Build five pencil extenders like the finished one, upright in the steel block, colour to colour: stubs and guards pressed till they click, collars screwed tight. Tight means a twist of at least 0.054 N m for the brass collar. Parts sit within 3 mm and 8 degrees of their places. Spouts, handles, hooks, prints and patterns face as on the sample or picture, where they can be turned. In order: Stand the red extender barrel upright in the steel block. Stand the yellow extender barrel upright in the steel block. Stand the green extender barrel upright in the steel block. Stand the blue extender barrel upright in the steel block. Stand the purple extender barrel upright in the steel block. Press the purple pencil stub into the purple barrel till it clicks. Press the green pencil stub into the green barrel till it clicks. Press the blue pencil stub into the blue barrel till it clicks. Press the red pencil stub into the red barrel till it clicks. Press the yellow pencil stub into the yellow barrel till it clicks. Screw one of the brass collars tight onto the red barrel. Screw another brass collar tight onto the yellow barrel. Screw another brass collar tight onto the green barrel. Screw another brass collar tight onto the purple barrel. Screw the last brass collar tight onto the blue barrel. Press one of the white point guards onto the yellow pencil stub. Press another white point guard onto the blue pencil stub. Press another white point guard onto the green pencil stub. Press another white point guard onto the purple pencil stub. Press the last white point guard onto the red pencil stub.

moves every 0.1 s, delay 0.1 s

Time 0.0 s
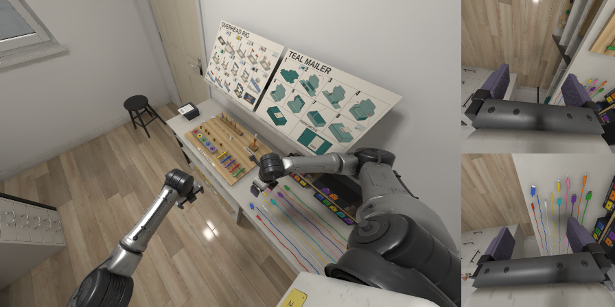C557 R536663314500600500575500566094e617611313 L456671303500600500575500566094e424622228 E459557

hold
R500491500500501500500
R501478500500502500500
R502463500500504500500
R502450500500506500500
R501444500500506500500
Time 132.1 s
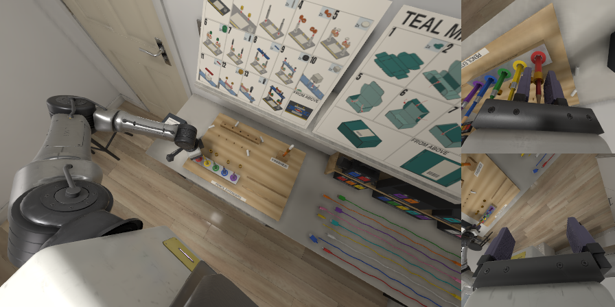C570 R589558213500600500550500413094e619550147 L460675315500600500450500587025e384599316 E537569

L500500500500444500500
L500500499500444500500
L500500500500444500500
L500500500500445500500
L500500500500445500500
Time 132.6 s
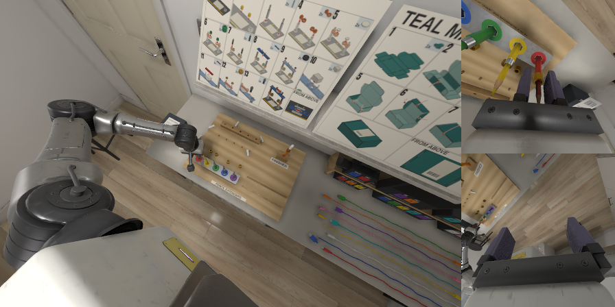C570 R589558213500600500550500413094e619550147 L460675315500600500400500500025e383601314 E537569

L500501500500444500500
L500501500500444500500
L500500500500444500500
L500499500500444500500
L500500500500445500500
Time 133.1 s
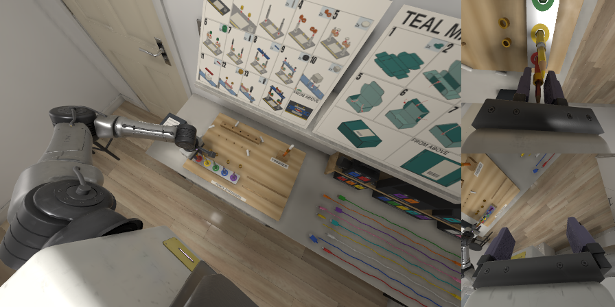C570 R589558213500600500550500413094e619550147 L460675315500600500451500413025e382605311 E537569

L500500500500445500500e499505496
L500500500500445500500
L501500500500444500500
L500500500500444500500
L500500500500444500500
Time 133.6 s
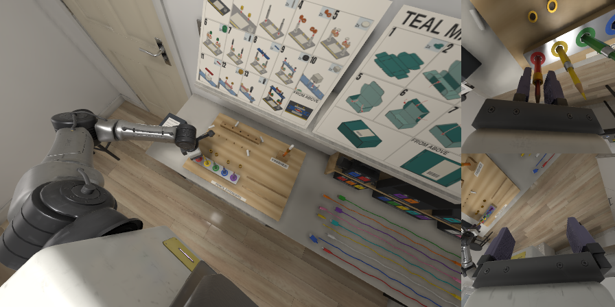C570 R589558213500600500550500413094e619550147 L460675315500600500551500414025e381608308 E537569

L500500500500444500500
L500500500500444500500
L500500500500444500500
L500500500500445500500
L500501500500445500500e499510491
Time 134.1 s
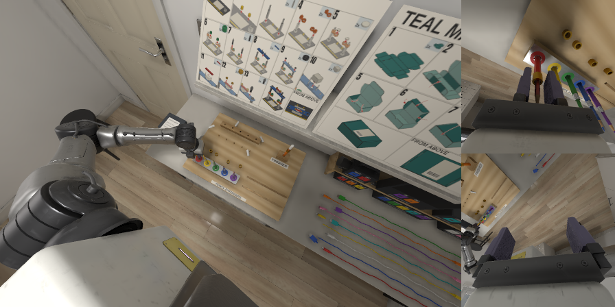C570 R589558213500600500550500413094e619550147 L460675315500600500600500502025e380614304 E537569

L500501499500444500500
L500500500500444500500
L500500500500444500500
L500500500500449500475
L500500500500468500500
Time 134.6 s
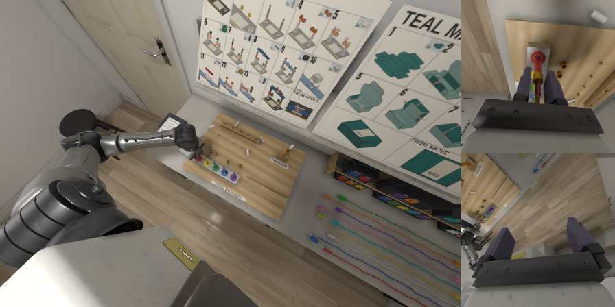C570 R589558213500600500550500413094e619550147 L460675315500600500548500588025e380622297 E537569

hold
hold
L500500500500500500500
hold
hold
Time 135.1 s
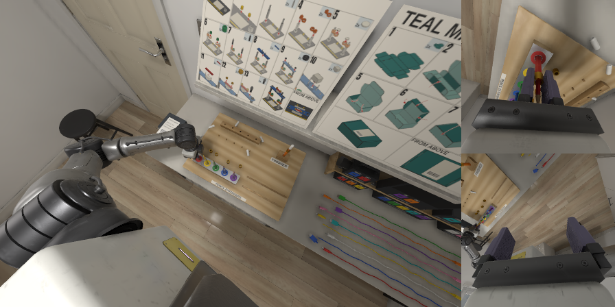C570 R589558213500600500550500413094e619550147 L460675315500600500521500598016e381625294 E537569

hold
L500500500500525500500
L500500500500550500500
L500500500500559500500
L500500500500559500500
L500500500500559500500
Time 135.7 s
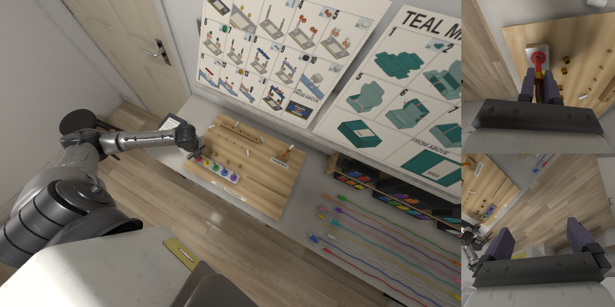C570 R589558213500600500550500413094e619550147 L460675315500600500579500561016e380619299 E537569

L500500500500559499500
L501500500500559499500
L501500500500560500500
L501500500500559500500
L501500500500560499500
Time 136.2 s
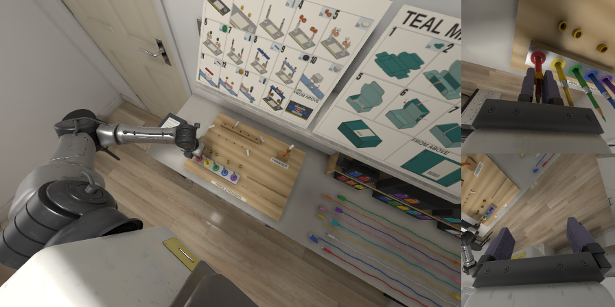C570 R589558213500600500550500413094e619550147 L460675315499600500589501455016e381612306 E537569

L501500500500560499500
L501500500500560499500
L501500500500559499500
L501500500500559500500
L501500500500559500500
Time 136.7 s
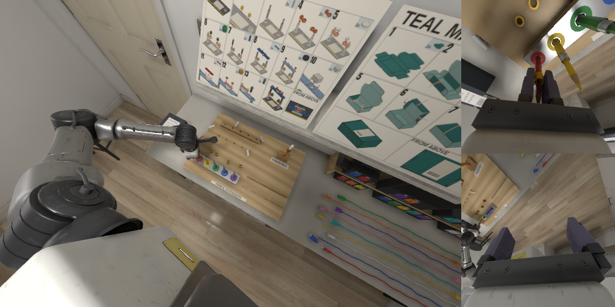C570 R589558213500600500550500413094e619550147 L460676315500600500498500400016e381607310 E537569

L501500500500560499500
L500500500500560499500
L500500500500559500500
L501500500500559500500
L501500500500559500500
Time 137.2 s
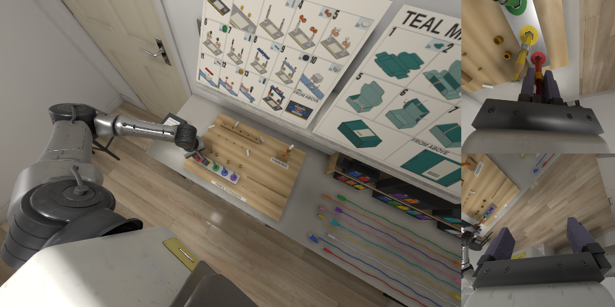C570 R589558213500600500550500413094e619550147 L460676315500600500409500458016e382603313 E537569

L500500500500559499500
L500500500500559499500
L501500500500559499500
L501500500500559500500
L501500500500560500500
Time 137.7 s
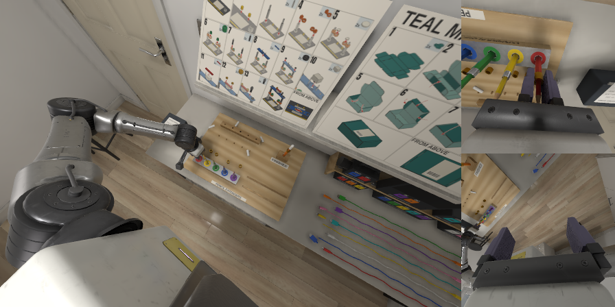C570 R589558213500600500550500413094e619550147 L460676315500600500423500563016e384600315 E537569

L500500500500556499510
L500500500500534499509
L500500500500512500500
hold
hold
